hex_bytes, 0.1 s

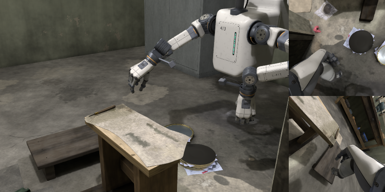R -41 487 1236, -21 95 22, -80 -4 -60, 16, tips 15 25 125, 16 69 126, 6 44 74, -10 40 66, -21 39 60. L 406 586 1165, 15 66 74, 13 -75 65, 22, tips 15 -29 124, 21 -65 125, 4 -66 125, -13 -66 122, -27 -68 109. Camera 864, -1 39 92, 100 2 0

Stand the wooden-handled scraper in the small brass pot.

82F8797DB7D68D3958D50800800800800800800800800800800800800800800800800800800800800800C4F800800800800800800800800800800800800800800800
